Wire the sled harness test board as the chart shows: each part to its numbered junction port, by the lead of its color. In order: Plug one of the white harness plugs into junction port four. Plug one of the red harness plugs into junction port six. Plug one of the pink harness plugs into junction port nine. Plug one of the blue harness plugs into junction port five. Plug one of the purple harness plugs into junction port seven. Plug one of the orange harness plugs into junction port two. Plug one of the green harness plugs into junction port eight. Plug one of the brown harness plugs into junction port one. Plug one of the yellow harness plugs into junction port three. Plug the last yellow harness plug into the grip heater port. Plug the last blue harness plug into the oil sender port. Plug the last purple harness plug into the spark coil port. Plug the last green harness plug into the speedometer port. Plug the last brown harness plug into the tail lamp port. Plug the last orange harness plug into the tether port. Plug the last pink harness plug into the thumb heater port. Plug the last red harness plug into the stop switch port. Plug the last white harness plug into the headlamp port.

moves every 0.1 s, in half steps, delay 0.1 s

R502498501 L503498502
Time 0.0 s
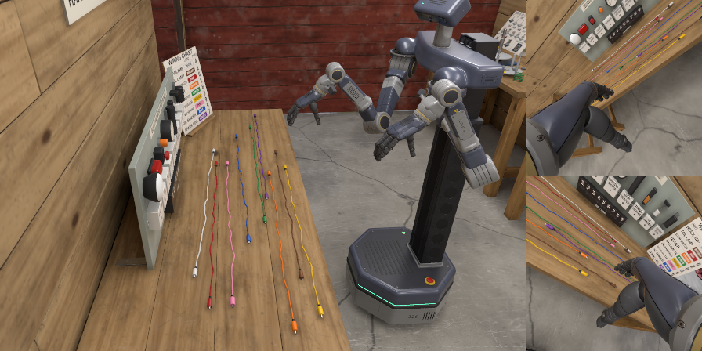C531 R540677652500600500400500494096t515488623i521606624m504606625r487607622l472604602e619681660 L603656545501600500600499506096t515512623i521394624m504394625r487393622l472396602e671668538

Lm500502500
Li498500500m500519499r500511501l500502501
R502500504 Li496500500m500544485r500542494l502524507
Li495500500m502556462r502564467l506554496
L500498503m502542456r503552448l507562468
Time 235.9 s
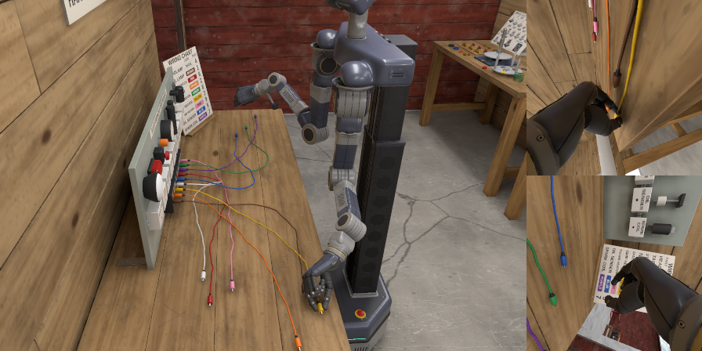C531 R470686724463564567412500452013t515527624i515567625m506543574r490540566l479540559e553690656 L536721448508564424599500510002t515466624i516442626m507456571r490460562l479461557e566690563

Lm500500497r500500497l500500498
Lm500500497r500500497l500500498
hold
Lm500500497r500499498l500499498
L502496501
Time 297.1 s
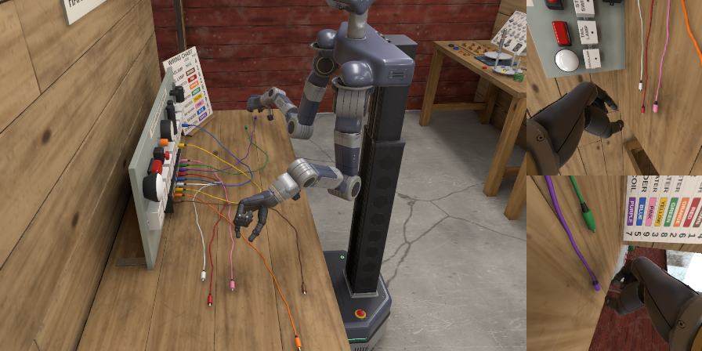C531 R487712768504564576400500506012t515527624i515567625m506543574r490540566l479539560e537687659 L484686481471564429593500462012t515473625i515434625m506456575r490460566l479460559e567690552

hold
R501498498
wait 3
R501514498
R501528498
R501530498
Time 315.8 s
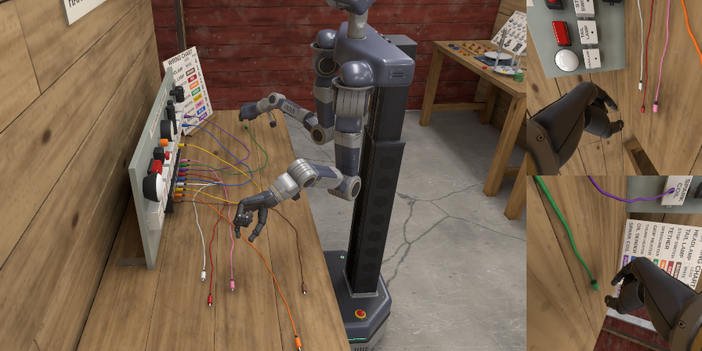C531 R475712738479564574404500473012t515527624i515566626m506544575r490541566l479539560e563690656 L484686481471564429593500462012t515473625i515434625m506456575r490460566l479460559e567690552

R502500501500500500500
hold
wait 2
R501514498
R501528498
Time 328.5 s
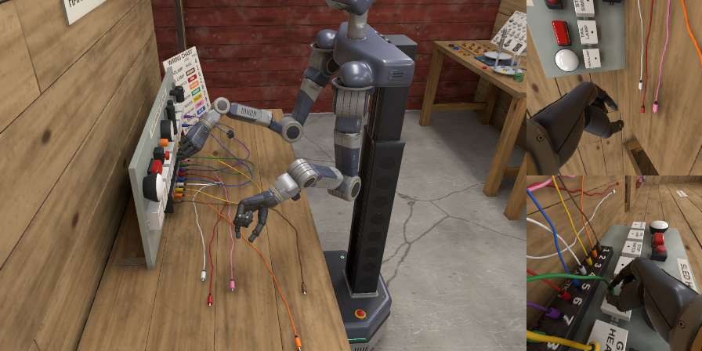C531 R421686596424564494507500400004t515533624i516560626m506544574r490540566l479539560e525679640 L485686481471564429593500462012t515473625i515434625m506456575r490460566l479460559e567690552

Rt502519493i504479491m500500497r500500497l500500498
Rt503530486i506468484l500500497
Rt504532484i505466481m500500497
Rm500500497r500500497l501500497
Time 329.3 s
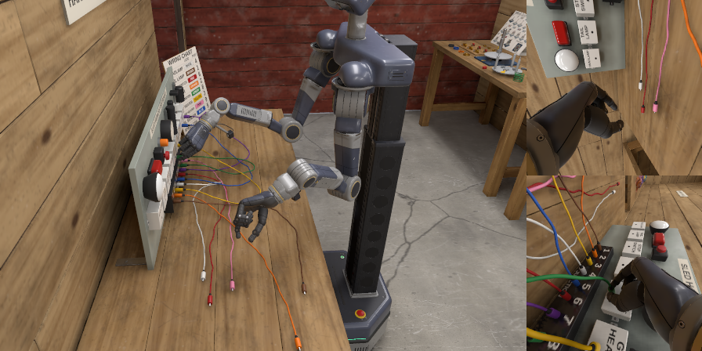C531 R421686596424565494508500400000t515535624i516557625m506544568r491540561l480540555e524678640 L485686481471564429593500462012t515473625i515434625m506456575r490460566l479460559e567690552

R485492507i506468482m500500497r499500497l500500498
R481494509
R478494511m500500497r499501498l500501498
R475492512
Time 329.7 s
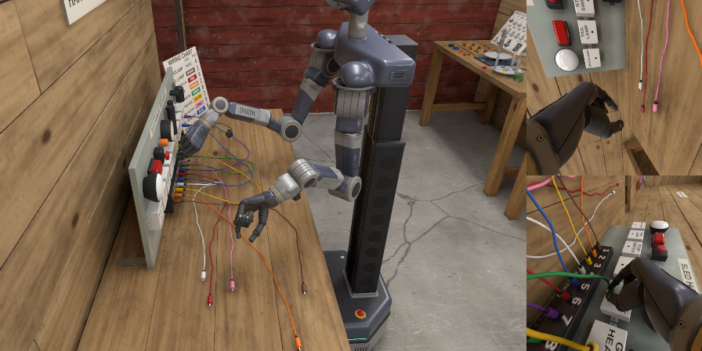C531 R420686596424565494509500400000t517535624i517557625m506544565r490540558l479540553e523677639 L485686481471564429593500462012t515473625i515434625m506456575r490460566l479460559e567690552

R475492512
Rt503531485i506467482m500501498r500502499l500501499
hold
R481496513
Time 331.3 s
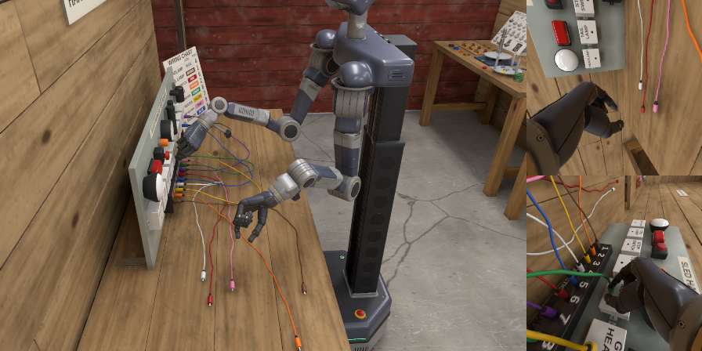C531 R419685596424564494507500400009t517529624i516563625m506544566r490542559l478541553e523677639 L484686481471564429593500462012t515473625i515434625m506456575r490460566l479460559e567690552

R512480501m500500505l500499504
R516464502t499499501i499501501m500500504r500500504l500500503
R513470502m500500502r500500502l500500502
R509484501m500500502r500500502
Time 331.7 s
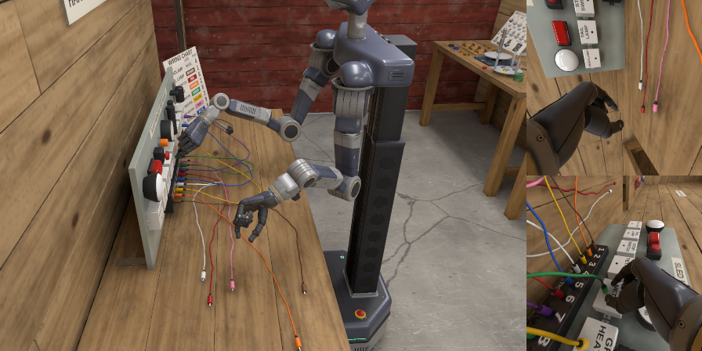C531 R421680596423564494507500400011t515529624i515565626m506544571r490541564l478540558e523677639 L485686481471564429593500462012t515473625i515434625m506456575r490460566l479460559e567690552

Ri500500499m500500502
Rm500500502l501500501
Rm500500502r500500501
hold
R508496503500502500500t500499499i500501500 L504498501
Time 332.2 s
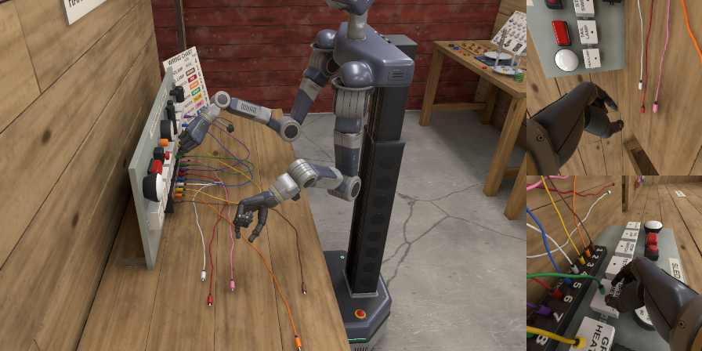C531 R422680596424564494507500400011t515528625i515565625m506543573r490541566l479540559e523677639 L484686481471564429593500462012t515473625i515434625m506456575r490460566l479460559e567690552

R531486507500508500500 L517502497500498500500
R557476513500514500500t500499500 L529506494500494500500
R567476530500520500500 L536508491499494502500
R561484553500524500500 L537510489499494502500
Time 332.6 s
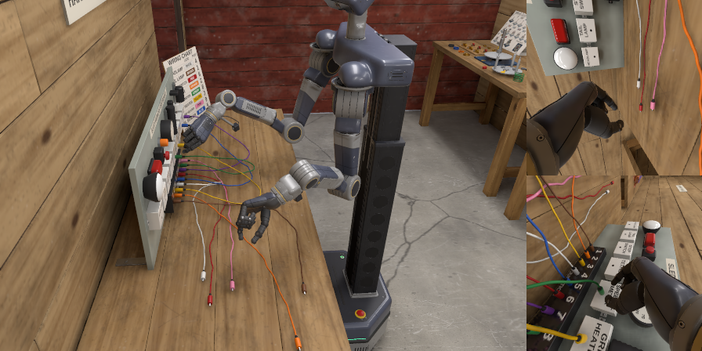C531 R430676598423564500500500400012t515527624i515566625m506544574r490541566l479540559e530682641 L488687479473564428593500464012t515473625i515434625m506456575r490460566l479460559e568690556

R546494577500524500500e549522520 L540512489498492499500
R534504590500524500500 L540512489498492499500
R529510598500524500500 L542512488500492500500
R528510603500524500500 L546512486500492500500
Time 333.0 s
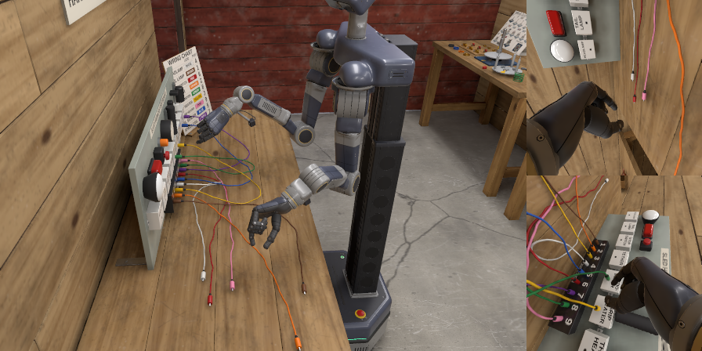C531 R439676615425564514482500402013t515527625i515566625m506544574r490541566l479540559e541686647 L497690476477564427595500470012t515473625i515434625m506456575r490460566l479460559e568689562

R528508603500524500500 L546512486500490500500
R529508601501524498500 L545512485500490500500
R529510598501524498500 L545512485500492500500
R527510600502524501500 L545514485500492500500
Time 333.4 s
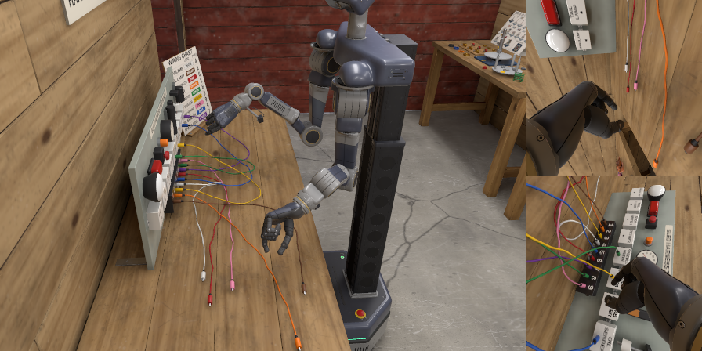C531 R446678638429564527464500407013t515527625i515566625m506544574r490541566l479540559e550689653 L507693473482564425597500476012t515473625i515434625m506456575r490460566l479460559e568689566

R527508600502524501500 L544514487500492500500e488498516
R527508600500524500500 L545512488500492500500
R527508600500524500500 L545512485500490500500
R529510598500524500500 L541516487500492500500
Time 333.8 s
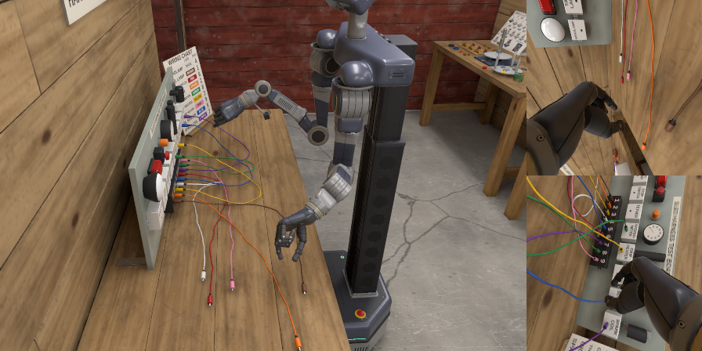C531 R452680661434564540448500415013t515527625i515566625m506544574r490541566l479540559e558690657 L517696469486564424598500482012t515473625i515434625m506456575r490460566l479460559e566689570

R529510598501524498500 L538518488501492498500
R527508600501524498500 L534518490501492498500
R527508600500524500500 L527522492500490500500
R529508598500524500500 L519526494500490500500
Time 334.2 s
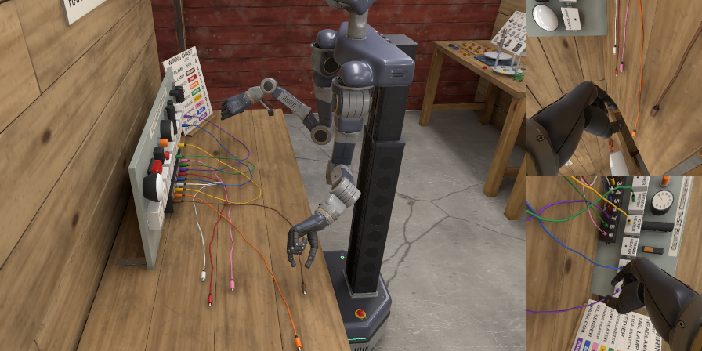C531 R458682683443564551433500426013t515527625i515566625m506544574r490541566l479540559e562690658 L525700467491564424599500489012t515473625i515434625m506456575r490460566l479460559e565688572

R527508600500524500500 L512528496500492500500
R527508600502524501500 L508528499500492500500
R529510598502524501500 L506528499500492500500
R527508597500524500500 L503526500500494500500
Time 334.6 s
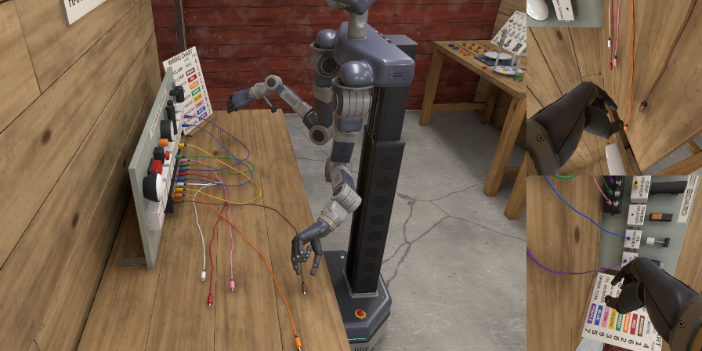C531 R464684706453564561421500439013t515527625i515566625m506544574r490541566l479540559e560690657 L527707466497564424600500495012t515473625i515434625m506456575r490460566l479460559e565687575

R524506588500522500500 L502522501500494500500
R519506570500518500500 L502520501
R513504541 L500512500499498502500
R507500515501504498500 L501506498499498502500
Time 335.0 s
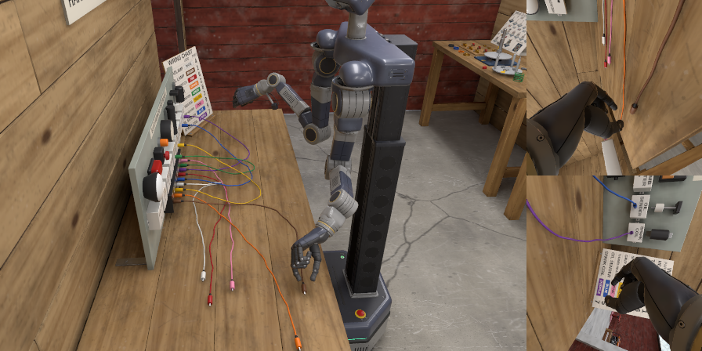C531 R469686723463564567413500451013t515527625i515566625m506544574r490541566l479540559e554690656 L527712466499564423600500499012t515473625i515434625m506456575r490460566l479460559e565687576

R505498503
hold
L502500501
hold
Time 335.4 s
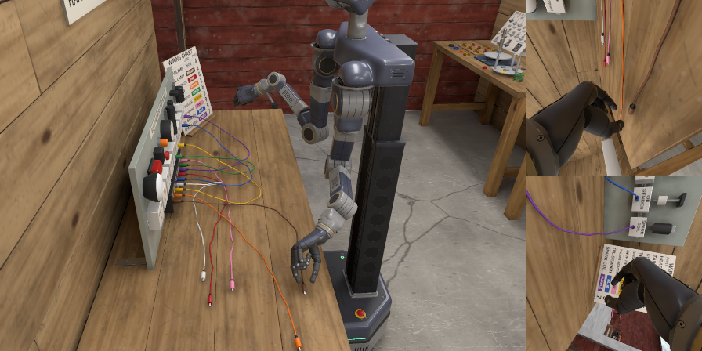C531 R470686724464564567412501452013t515527625i515566625m506544574r490541566l479540559e553690656 L527712466500564423600500499012t515473625i515434625m506456575r490460566l479460559e565687577

hold
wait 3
R501498498 L502500497
hold
L503500500
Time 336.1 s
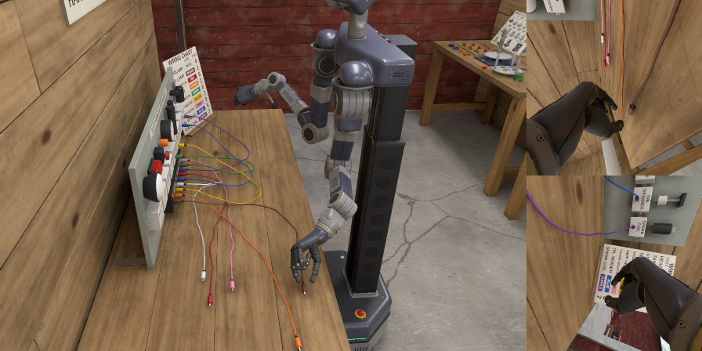C531 R470686724464564567412501452013t515527625i515566625m506544574r490541566l479540559e553690656 L527712466500564423600500499012t515473625i515434625m506456575r490460566l479460559e565687576

hold
hold
L502514501500498500500
L499528502
L498530503
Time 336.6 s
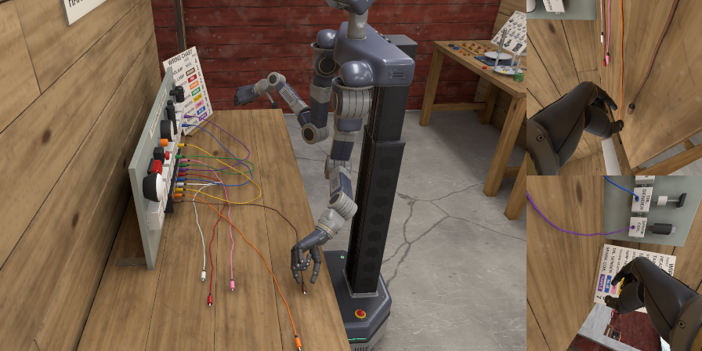C531 R470686724464564567412501452013t515527625i515566625m506544574r490541566l479540559e553690656 L527714466500564423600500500012t515473625i515434626m506456575r490460566l479460559e565687577

L499526502
L502522501
L502516501
hold
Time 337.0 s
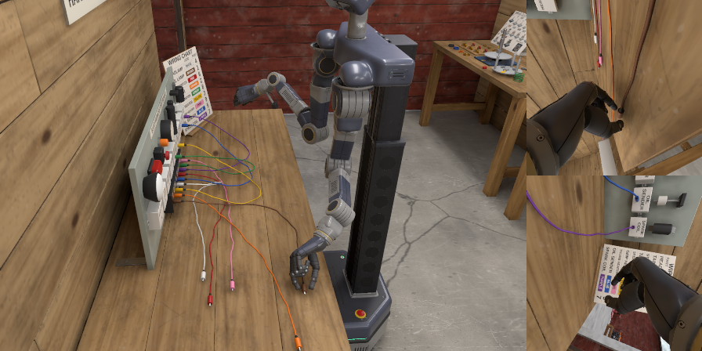C531 R470686724464564567412501452013t515527625i515566625m506544574r490541566l479540559e553690656 L527720466500564423600500500012t515473625i515434625m506456575r490460566l479460559e565686578

L501502498
hold
Lt500494500i500505500
L502500501
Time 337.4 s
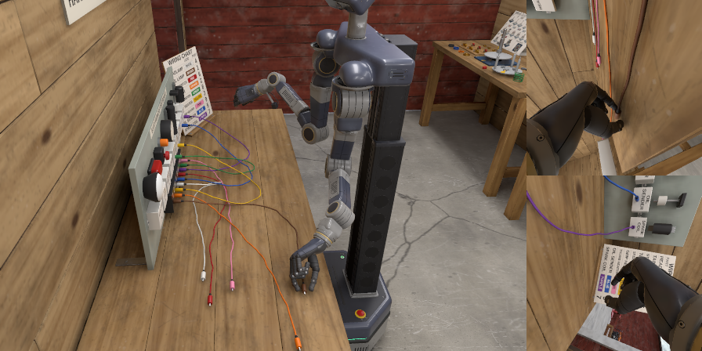C531 R470686724464564567412501452013t515527625i515566625m506544574r490541566l479540559e553690656 L527721466500564423600500500011t515472625i515435626m506456575r490460566l479460559e565686578

Lt500494500i500506500
Lt501494500i501506500
Lt501495500i501506500
Lt500499499i500503499
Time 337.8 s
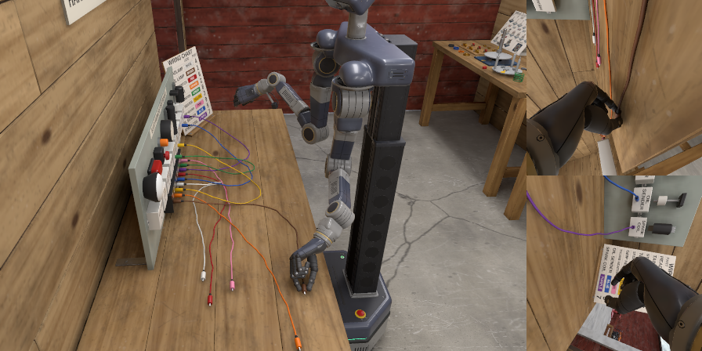C531 R470686724464564567412501452013t515527625i515566625m506544574r490541566l479540559e553690656 L526721466500564423600500500002t515466625i515440626m506456574r490460566l479460559e565686578

Lt501493497i502508497m500500499r500500499
Lt501487495i502514495m500500497r500500497l500500497
Lt501490497i502510497
Lt501490497i502511496m500500497r500500497
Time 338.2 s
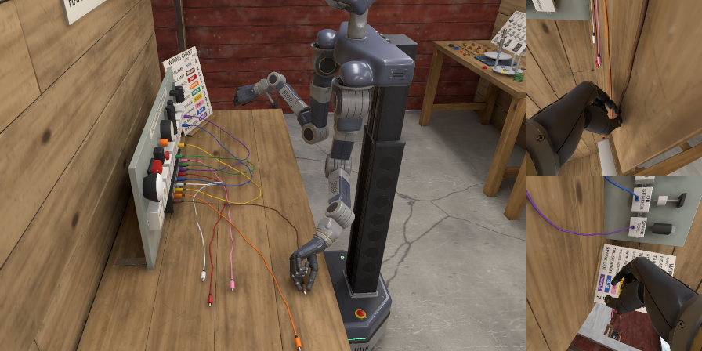C531 R470686724464564567412501452013t515527625i515566625m506544574r490541566l479540559e553690656 L526721466500564423600500500001t515465624i516441626m506456572r490460563l479460557e565686578

Lt501491498i502509497m500500497r500500497l501499498
Lt501492498i501508497m500500497l501499498
Lt501490497i501510497m500500497r500500497l500499498
Lt502488496i502512496m500500497r500500497l500500498
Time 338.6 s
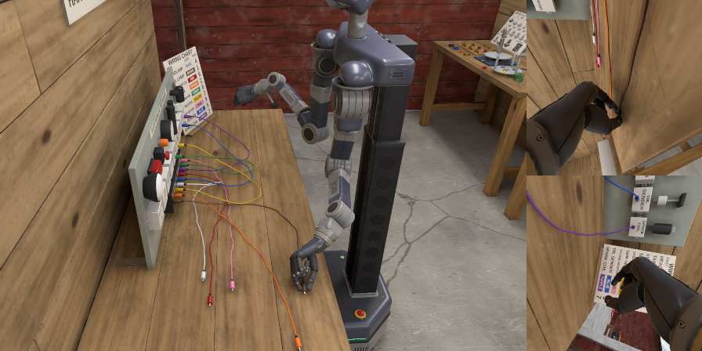C531 R470686724464564567412501452013t515527625i515566625m506544574r490541566l479540559e553690656 L527721466500564423600500500001t515465624i516441625m506456569r490460560l479459554e565686578

Lt501493498i501507498m500500497l500500498
L503490500t501490497i501510497m500500497r500499498l500499498
L503474500500504500500t501492497i501509497m500500497
L503448500500512500500t501493498i501508498l500499499
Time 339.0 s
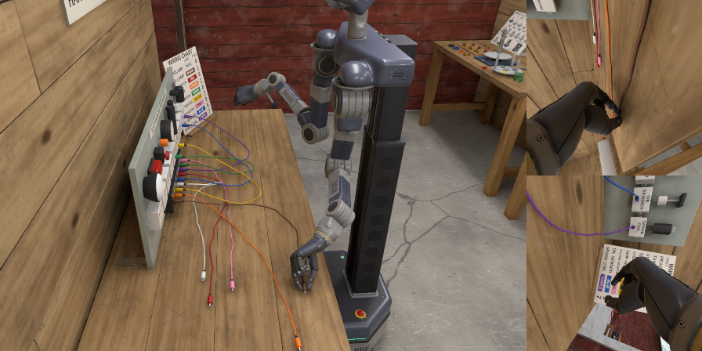C531 R470686724464564567412501452013t515527625i515566625m506544574r490541566l479540559e553690656 L527718466499564423600500499001t515465624i516441626m507456565r491459558l479459552e565687578

R503500500 L503422500500520500500r499499499
L504404498500526500500t501492498i501508497
L503396500500530500500t502490497i502510496m500499499r499499499
L494402505500532500500t502488496i502511496r500499499
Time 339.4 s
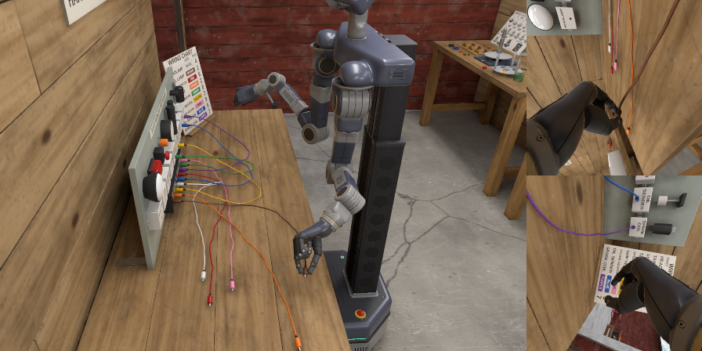C531 R470686724464564567412501452013t515527625i515566625m506544574r490541566l479540559e554690656 L526698466485564424598500481002t515466624i516442625m507455564r490458557l478458552e566689568

L477416515500532500500t501486496i502513496l500500499
L456432530502532501500t501485495i502514495m500500499r500499499
L436450546502532501500t502484494i503516494
L423464553500532500500t502486496i503514495
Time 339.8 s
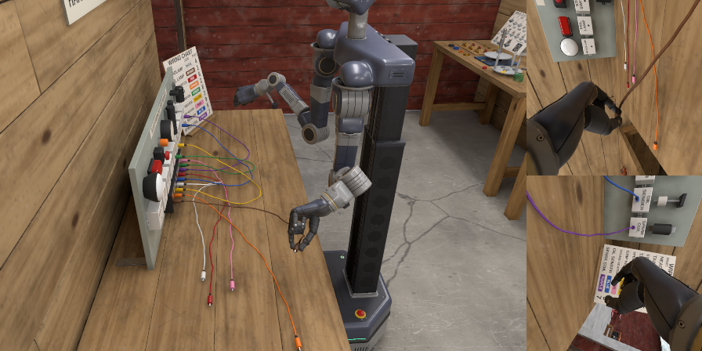C531 R470686724464564567412501452013t515527625i515566625m506544574r490541566l479540559e553690656 L516683473467564431590500457001t515465624i516442625m507455563r490457556l478458551e566690556

L418468554500532500500t501492498i501509497
L416468556500532500500t501494498i500507497
L418468554500534500500t501493498i500507498m500500501
L419470556502534501500t501491498i501508498r500500501l500500501
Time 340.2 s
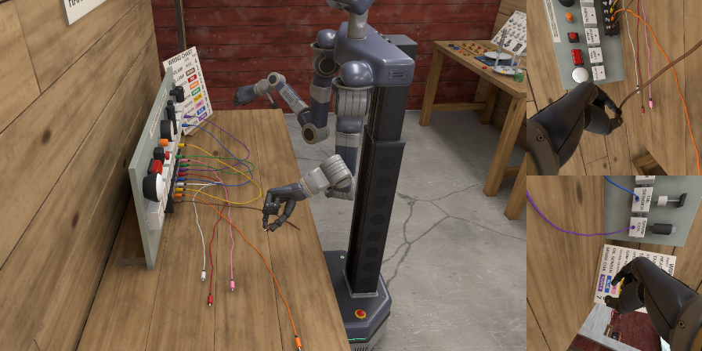C531 R470686724464564567412501452013t515527625i515566625m506544574r490541566l479540559e554690656 L497677486452564441577499436002t515466624i516441625m507455563r490457556l478458551e566690548

L416474556500532503500
L416482556499532502500t501493498i501508498
L415490558500532500500t502491497i502510497l501500500e485490452
L414498557502532501500t502490497i502511496r500499499
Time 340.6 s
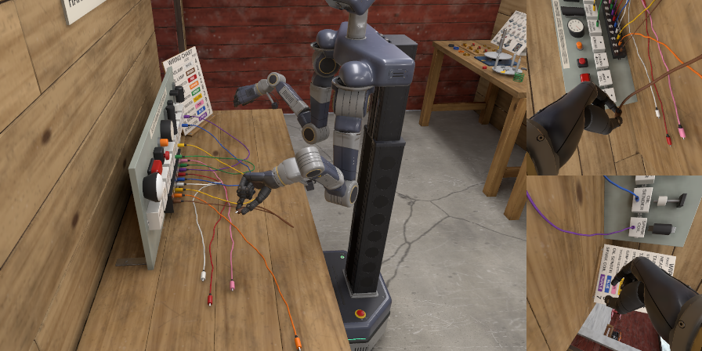C531 R470686724464564567412501452013t515527625i515566625m506544574r490541566l479540559e554690656 L477673499439564454559499419002t515465624i516441626m507455563r490457557l478458552e562688538

L414502557500532503500t502488496i502513495m500500499
L414502557500532503500t501486495i502514494
L414502557502532501500t502484494i503515494
L414504557499534502500t502483494i503515494
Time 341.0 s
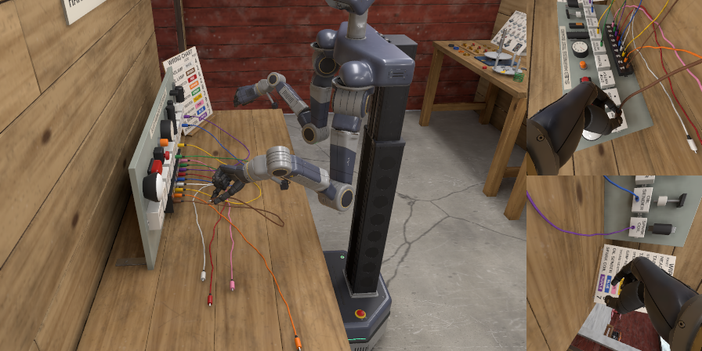C531 R470686724464564567412501452013t515527625i515566625m506544574r490541566l479540559e554690656 L457674513430565471538500407001t515465624i516442625m507455563r490457556l478458551e554684528

L414506552499534502500
L419508546502530501500i502516494
L426512536500528503500
L437514524500524503500
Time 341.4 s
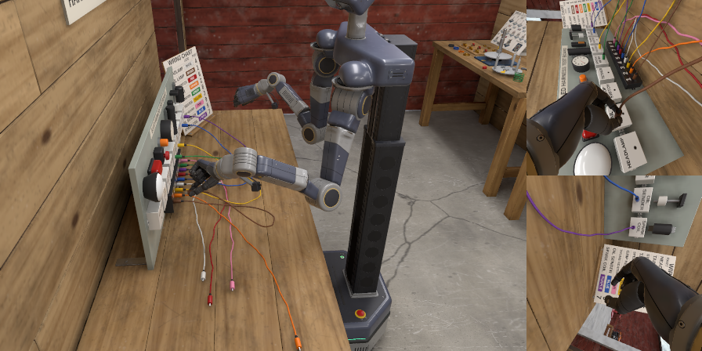C531 R470686724464564567412501452013t515527625i515566625m506544574r490541566l479540559e554690656 L439676524425565488515500401001t515465624i517442625m507455563r490457556l478458551e542677521

L452514515500516503500
L470508508
L488504504500502500500t502487495i501513495l500500499
L497500500t501492497i500509497
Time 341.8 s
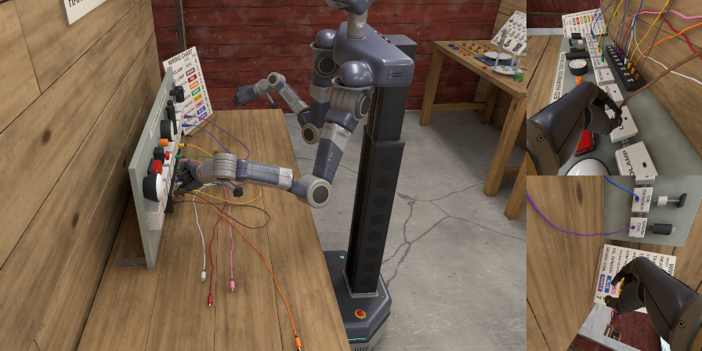C531 R470686724464564567412501452013t515527625i515566625m506544574r490541566l479540559e554690656 L431678526424564494507500400001t515465624i517442625m507455563r490457556l478458551e536674519

Lt501493498i500507498
Lm500500501l500500501
Lr500501501
hold
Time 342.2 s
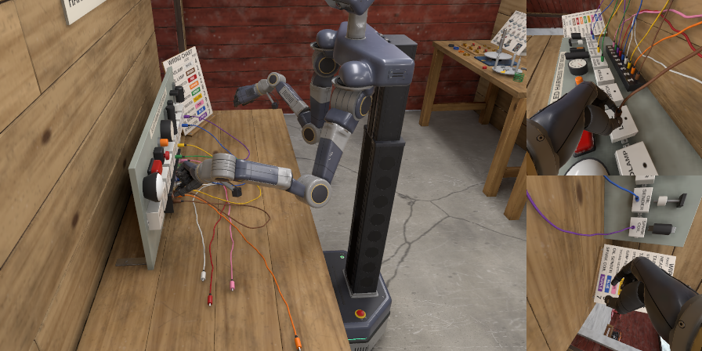C531 R470686724464564567412501452013t515527625i515566625m506544574r490541566l479540559e554690656 L431678526424564494507500400002t515465624i516441626m507455563r490457557l478458551e536674519

hold
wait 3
L497510500500502497500
L493520500499502494500
L493522500500500493500
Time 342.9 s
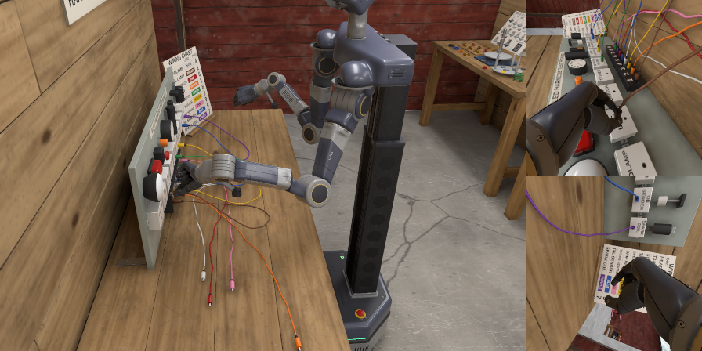C531 R470686724464564567412501452013t515527625i515566625m506544574r490541566l479540559e554690656 L430680526425566495507500400002t515465624i516441626m507455563r490458557l478458552e535673519

L493520500502500494500
L493514500
L493506500
L494500501
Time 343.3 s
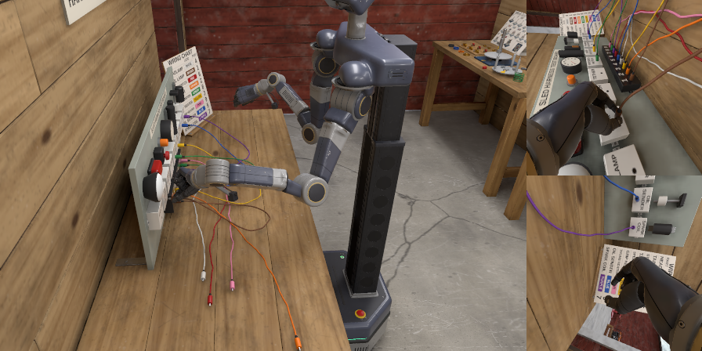C531 R470686724464564567412501452013t515527625i515566625m506544574r490541566l479540559e554690656 L428685526427568495506500400002t515465624i516441626m507455563r490458557l478458552e533672519

L497498500498500499500
L497498500
L497498500500500500500
L496498499
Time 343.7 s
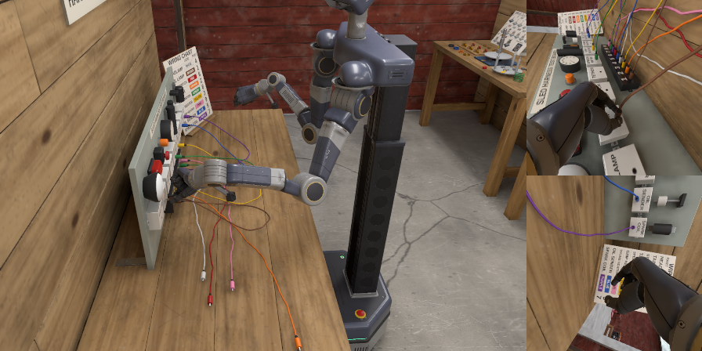C531 R470686724464564567412501452013t515527625i515566625m506544574r490541566l479540559e554690656 L427685526427569495506499400002t515465624i516441626m507455563r490458557l478458552e532671519

L494496498
L494496498
L495496497t501491498i502509497
L493498495t501490497i502511496r500499499
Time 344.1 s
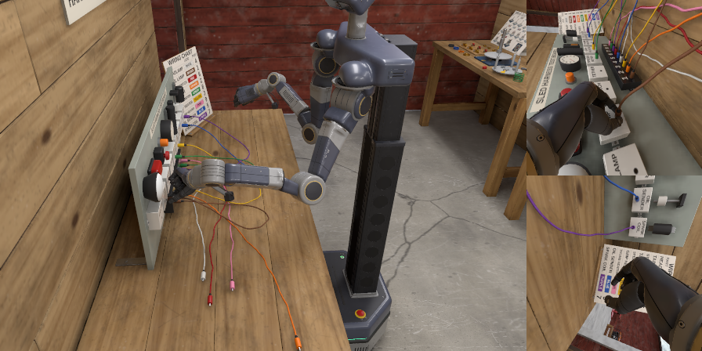C531 R470686724464564567412501452013t515527625i515566625m506544574r490541566l479540559e554690656 L426684526427569495506500400002t516465624i516441626m507455563r490458557l478458552e531670518

Lt500488496i502513495
L494498498t500486495i502514495m500500499l501500499
Lt500485495i502515495
L497500498t500484494i502516494
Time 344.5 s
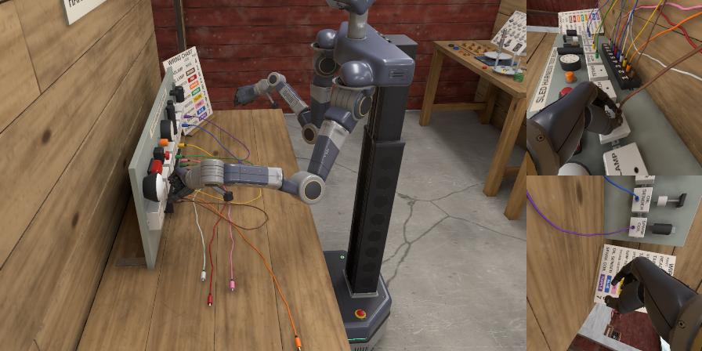C531 R470686724464564567412501452013t515527625i515566625m506544574r490541566l479540559e554690656 L425684525428569495506500400001t516465624i516442625m507455563r490457556l478458551e530670518

L497500498
hold
L496502499
L496504502
